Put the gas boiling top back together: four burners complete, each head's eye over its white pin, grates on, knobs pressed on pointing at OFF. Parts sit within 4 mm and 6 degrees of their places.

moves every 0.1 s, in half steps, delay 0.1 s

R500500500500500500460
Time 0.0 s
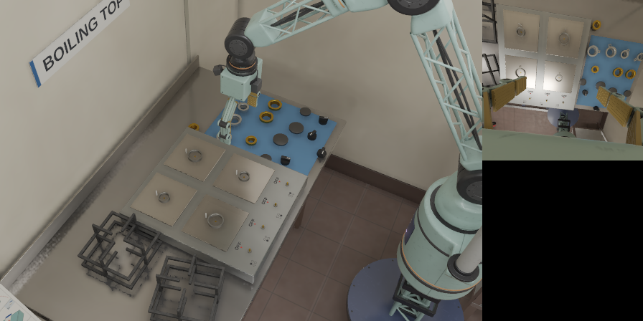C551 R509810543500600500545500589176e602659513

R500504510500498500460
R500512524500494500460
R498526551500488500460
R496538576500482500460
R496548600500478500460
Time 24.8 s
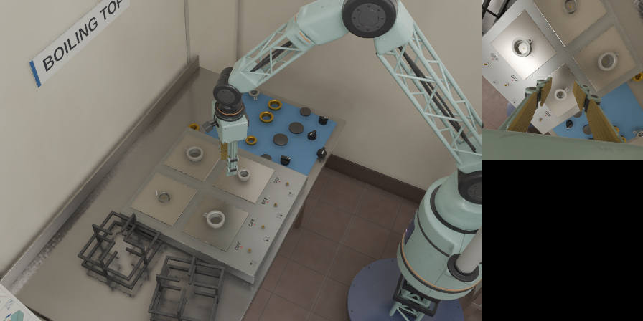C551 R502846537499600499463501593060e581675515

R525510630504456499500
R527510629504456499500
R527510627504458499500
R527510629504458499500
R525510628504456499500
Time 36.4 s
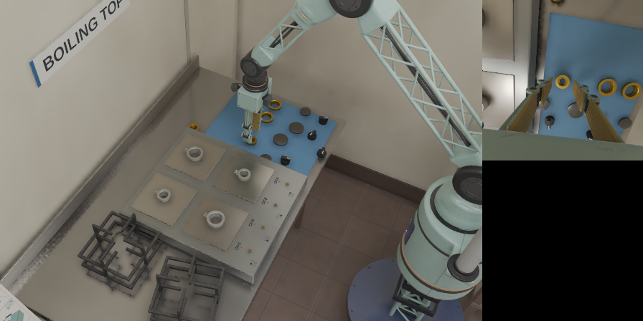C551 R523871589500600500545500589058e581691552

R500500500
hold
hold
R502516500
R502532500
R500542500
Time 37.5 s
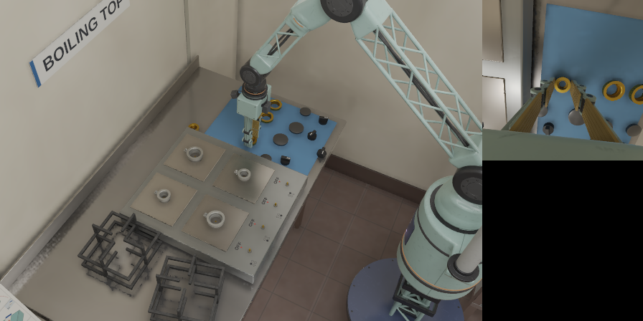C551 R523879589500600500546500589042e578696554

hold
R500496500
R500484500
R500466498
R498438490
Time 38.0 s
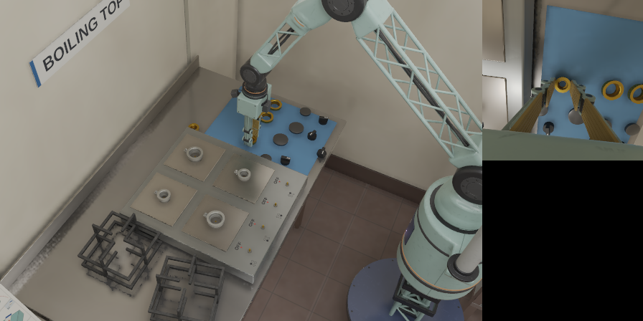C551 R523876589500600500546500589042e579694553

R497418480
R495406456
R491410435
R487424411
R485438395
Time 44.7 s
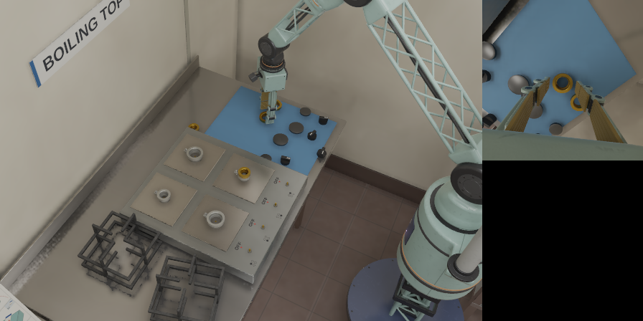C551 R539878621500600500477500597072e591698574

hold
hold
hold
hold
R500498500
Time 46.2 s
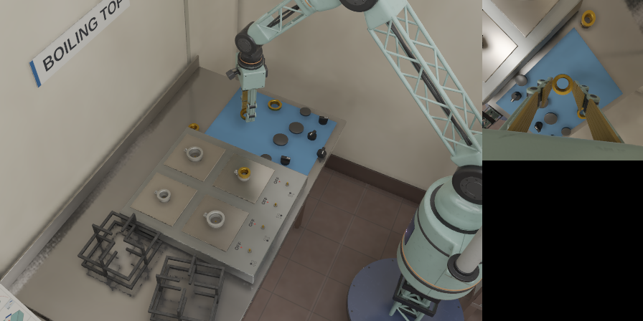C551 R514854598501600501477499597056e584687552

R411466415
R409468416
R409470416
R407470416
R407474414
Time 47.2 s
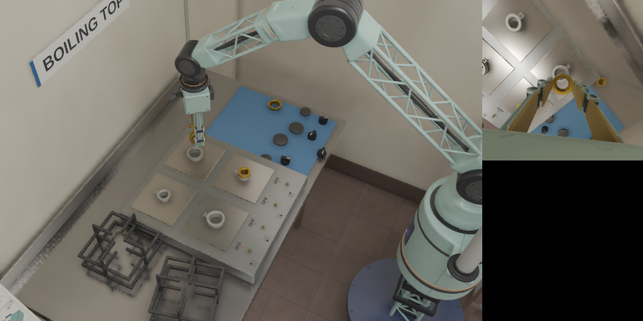C551 R472846559502600501477500597056e564697526

R491556495
R498542500
R502524502
R502510502
hold
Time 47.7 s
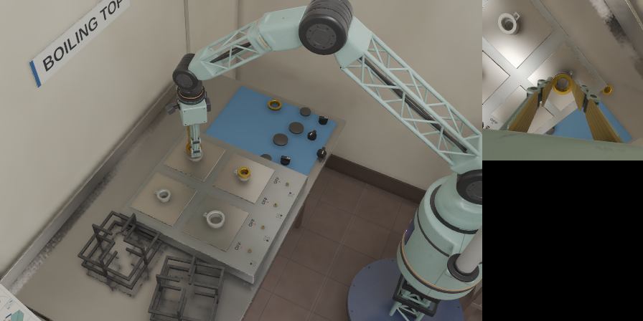C551 R471856558500600500477500597056e561701528

hold
hold
R502510500
R502522500
R502528500
R500520500
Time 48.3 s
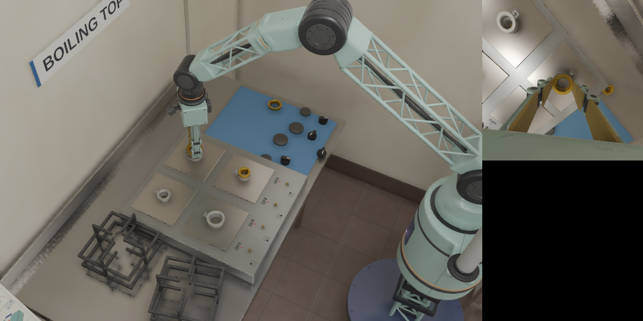C551 R471858558500600500477500597056e560703528

R500510500
hold
hold
hold
R500502500500502500514
hold
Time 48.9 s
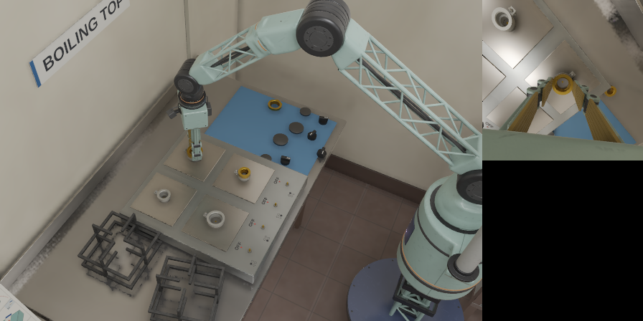C551 R471860558500600500477500597056e559703528

hold
hold
hold
hold
R500496500
R500480500
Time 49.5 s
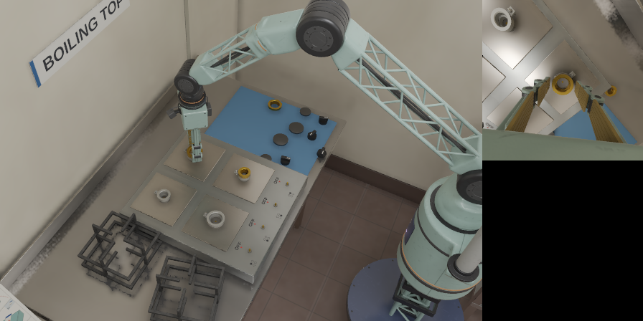C551 R471861558500600500478500598070e559703528

R500458502500498500500
R500428512500494500500
R497408531500490500488
R494408562500478500500
R491426593500466498500
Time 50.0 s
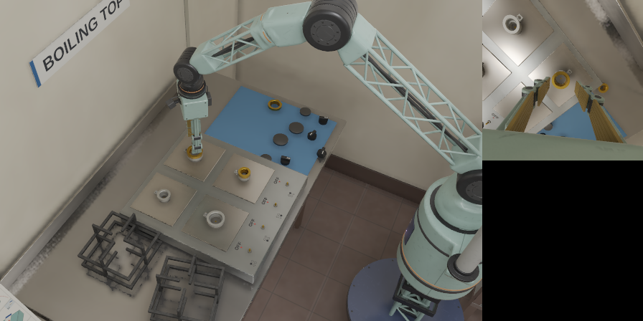C551 R471845562499600500473500596070e565696529

R489458619500456498500
R489490633500452500500
R487524634500452500500
R488552626502456500500
R490586601502464502500
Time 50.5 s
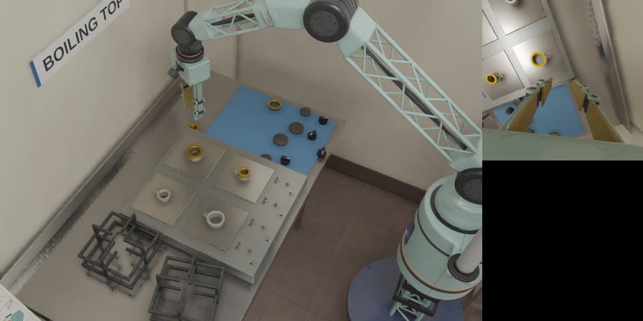C551 R468839592501600499438501579058e563709547

R494610572502474502500
R496622539505484503500
R499620516
R501590504
R498562502
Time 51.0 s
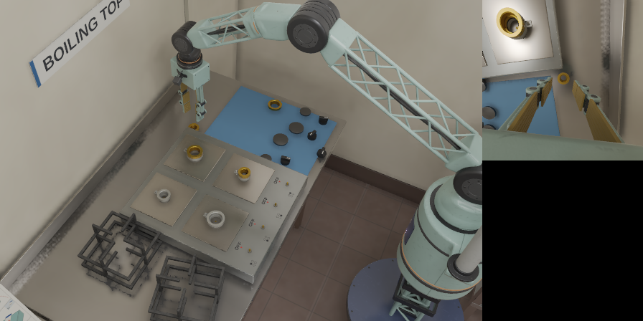C551 R467866605501600499426501567058e557726556

R500530500
R500512500
hold
hold
R498516498
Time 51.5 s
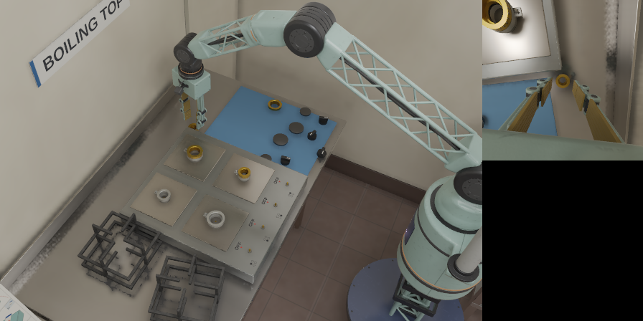C551 R467872605500600500426500567058e556728556

R498532498
R498546498
R500540500500500500474
R500524500
hold
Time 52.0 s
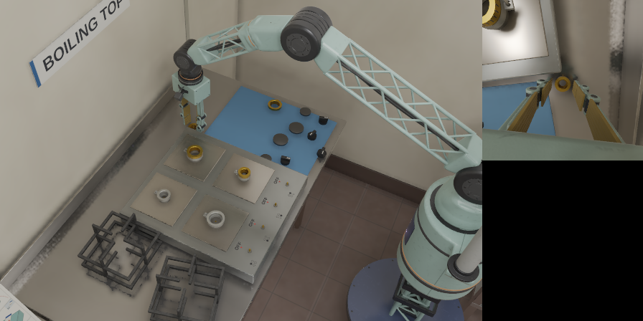C551 R467880605500600500426500567054e554733557

hold
hold
hold
R500496500
R500482500
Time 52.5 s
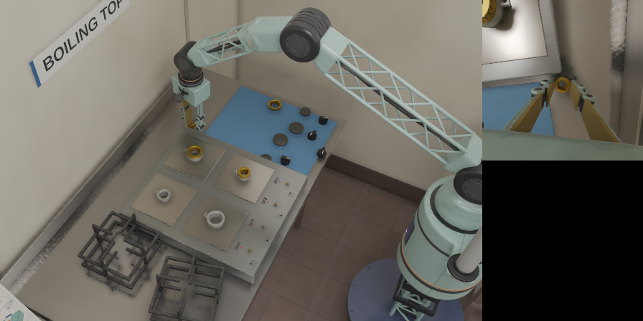C551 R467880605500600500426500567042e554733557

R500462500
R500430500
R499408494
R496398474500504498500
R490402451500510498500
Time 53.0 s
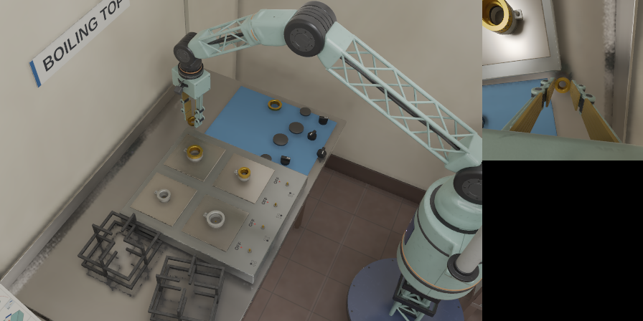C551 R466865604499600501426499567042e559722554

R482426418500516498500
R478448392500520498500
R474472377500522498500
R473482373498522498500
R473488373496522499500
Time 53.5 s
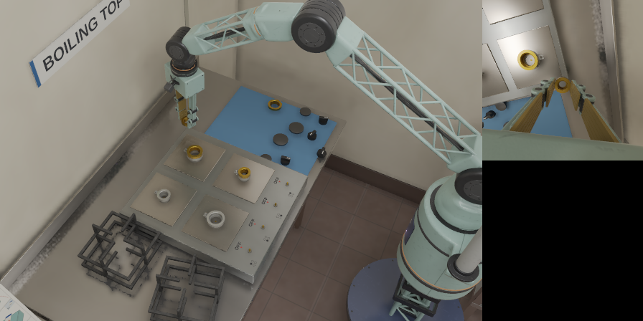C551 R461850580499600502438498578042e558710537

R473488373496522499500
R473486373498524498500
R473486373498524500500
R473488373498524500500
R475486372498522500500
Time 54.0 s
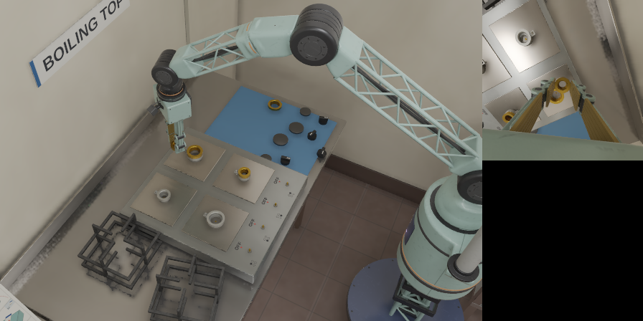C551 R454847547500600501456499590042e555706518

R473486373498522500500
R474486377496522501500
R476492390496520501500
R481502410496516501500
R488526441498510500500
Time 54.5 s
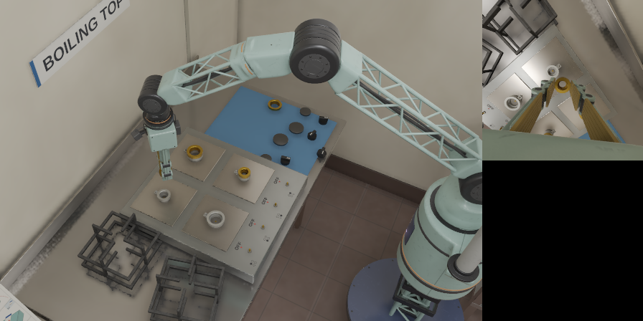C551 R448844517500600501474499597042e552706501

R493548471498506500500
R497556492
R500544500
R502524502
hold
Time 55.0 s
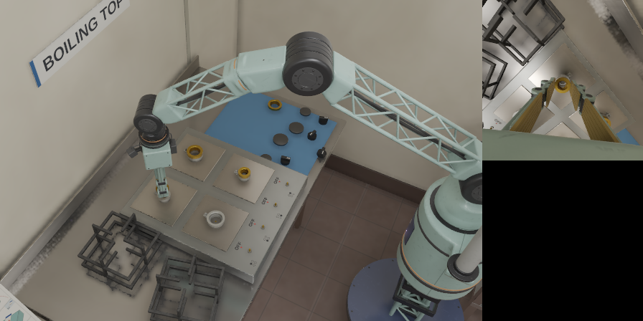C551 R447855511501600500478500598042e548711500

R500502500
hold
hold
hold
R500510500
R500520500
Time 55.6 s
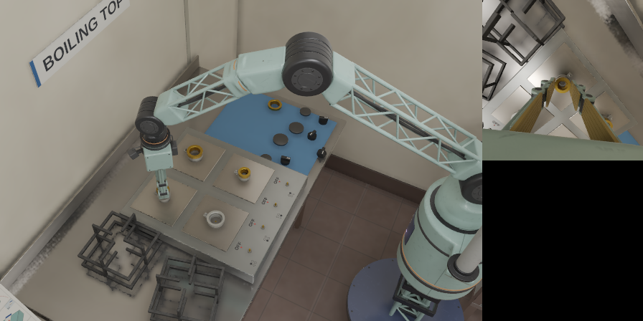C551 R447856511500600500478500597042e548711500

R500526500
R502522500
R500512500
hold
hold
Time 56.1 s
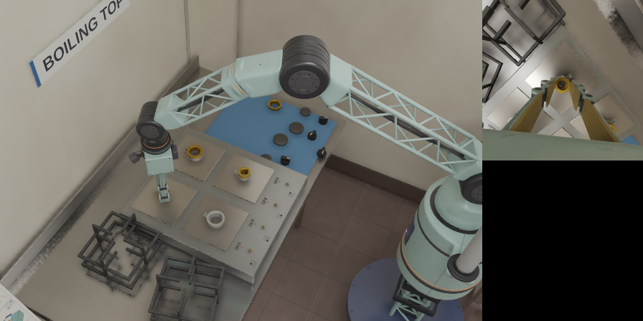C551 R447860511500600500478500597042e547713500

hold
R500500500500500500514
hold
hold
hold
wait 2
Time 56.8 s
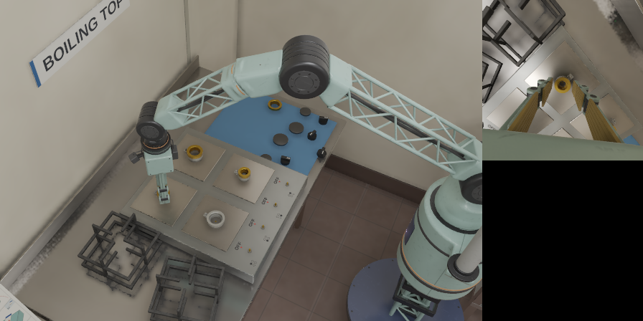C551 R447860511500600500478500597056e547713500

R500498500
R500482500
R502462502
R508440509
R515434520500500500516
R536448547
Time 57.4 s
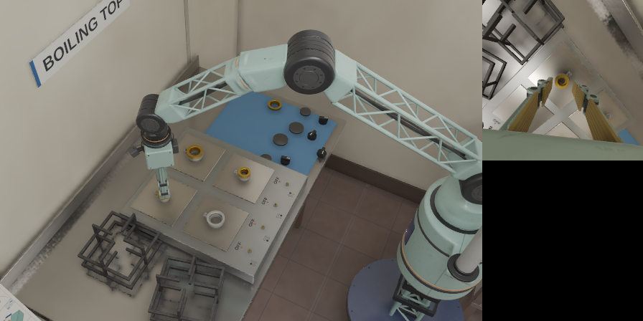C551 R448850513499600500478499597056e551707501

R558470572
R572492594
R579502601
R584506604
R584508606
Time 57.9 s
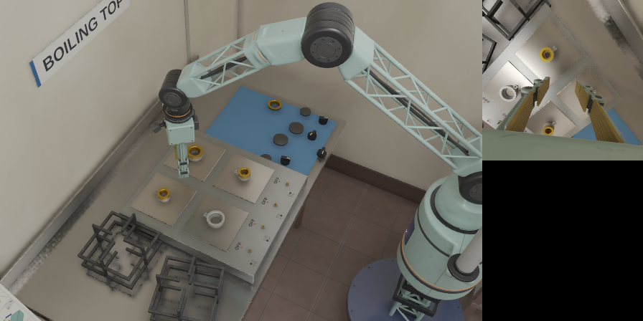C551 R466847535499600500478500597072e562695514

R582506604
R582508606
R584508606
R582508606
R582506604
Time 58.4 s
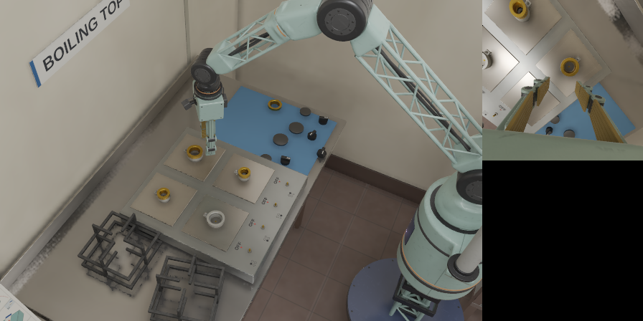C551 R488849562499600499478500597072e573688530

R582506604
R584508604
R582508606
R582506604
R582506606
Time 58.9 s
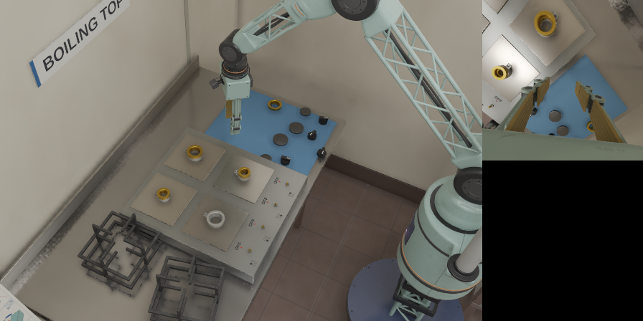C551 R509851589499600499478501597072e583685546

R582508604
R582508606
R582506606
R582506606
R582508604502498498500
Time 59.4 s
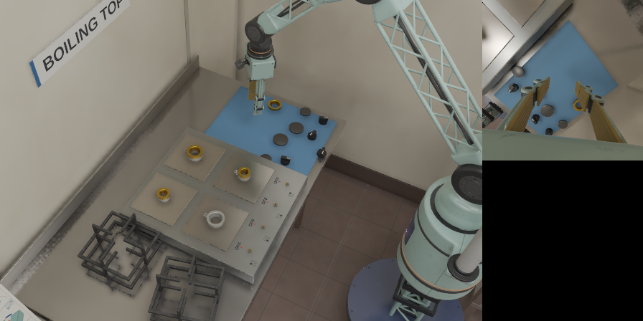C551 R530853616499600499478501597072e595685562

R582510602
R574518595
R564532583
R544556556
R523574529
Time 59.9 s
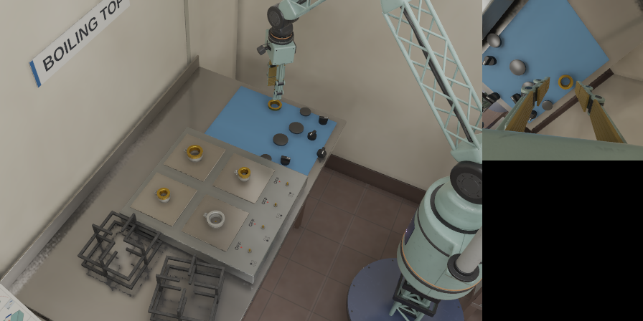C551 R548859638499600498477502597072e603690578

R506568509
R500552502
R500526498
R500512498
hold
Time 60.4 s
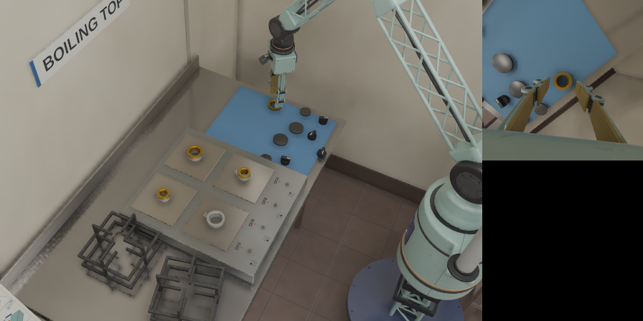C551 R549871639500600499477501597072e600697582

hold
hold
R498516500
R498534500
R498544500
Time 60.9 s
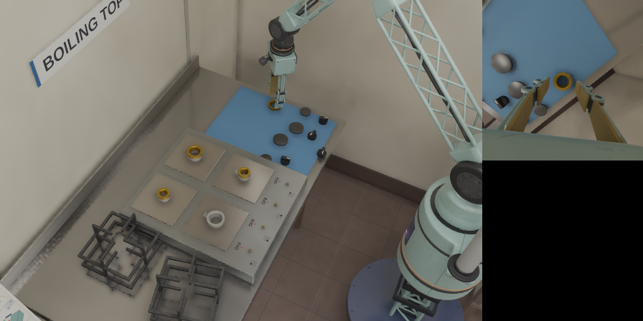C551 R548874639500600500477500597072e599699582

R500540500500500500475
R500524500
hold
hold
hold
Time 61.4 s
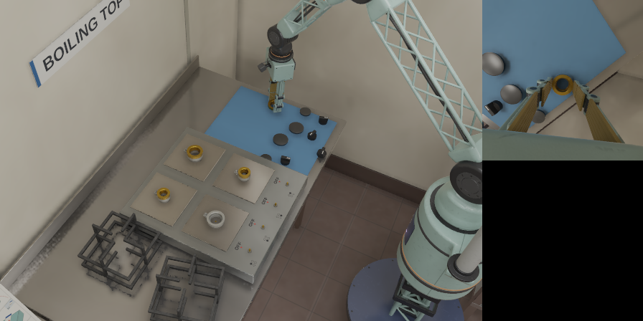C551 R548879639500600500477500597056e597702584

hold
R500496500
R500482498
R497464492
R489444471
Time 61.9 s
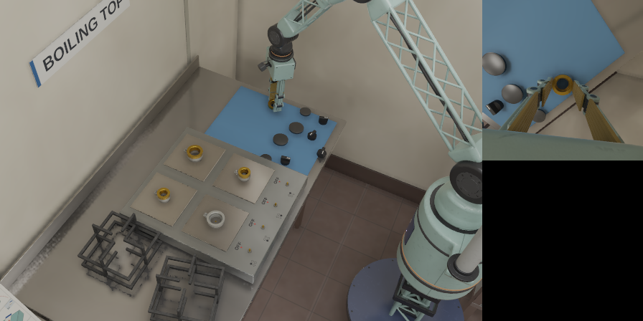C551 R548876638500600500477500597056e598700583

R479434447
R468436418
R461444397500500498500
R457458385
R457466383
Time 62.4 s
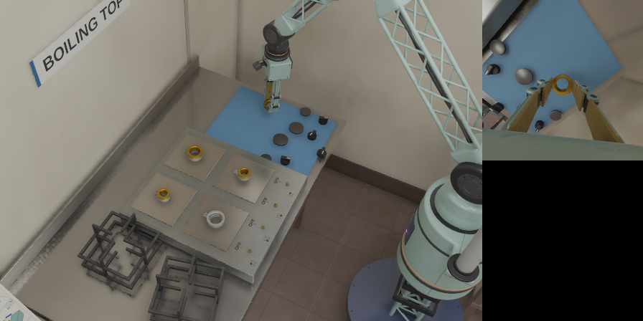C551 R540862617500600502477498597056e597686565

R456474382
R454478382
R454480380
R454482380
R454484378
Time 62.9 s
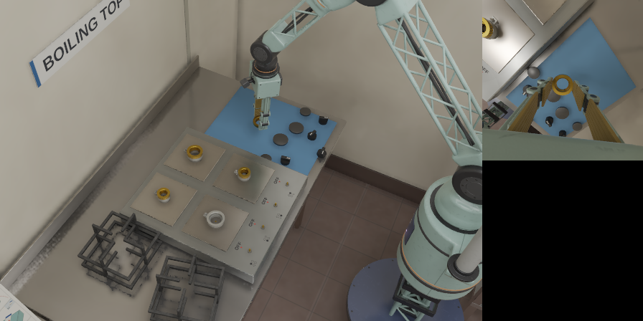C551 R529856587500600502477498597056e591679546

R454486378
R454486380
R454486380
R454486378
R454484378
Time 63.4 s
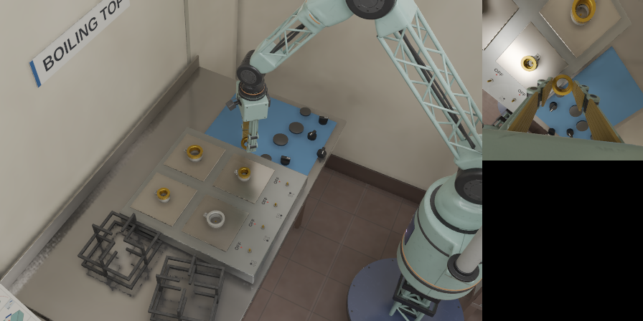C551 R517852556501600502477498597056e585675527

R454484378
R452486380
R452486378496502501500
R454486378
R454484378
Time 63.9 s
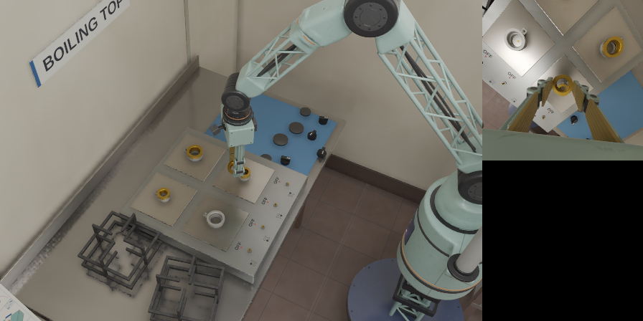C551 R505848525501600502478498598056e581674508

R454484380
R452486380
R452488382
R459492395
R468500416
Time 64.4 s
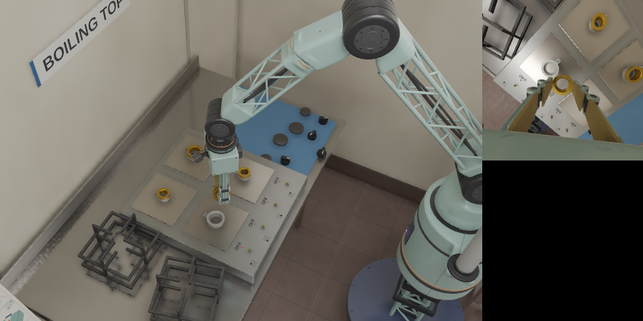C551 R494844496501600502478498598056e576676490

R479526447
R488548474
R495556493
R500544500
R500524500
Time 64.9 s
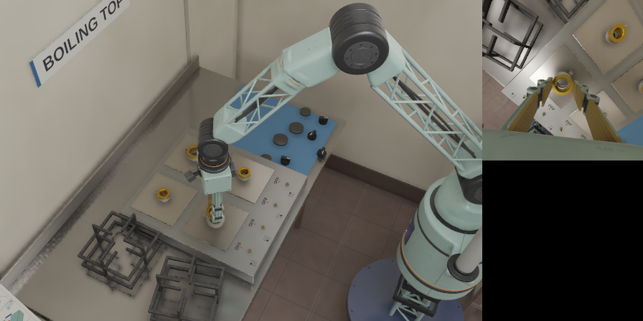C551 R491854488501600500478500598056e570682487

R498510500
hold
hold
hold
R502510502
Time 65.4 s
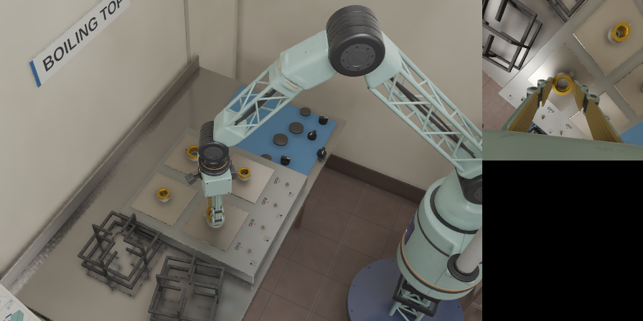C551 R491855488500600500478500598056e569683487

R504520501
R502526500
R502520500
R500512500
hold
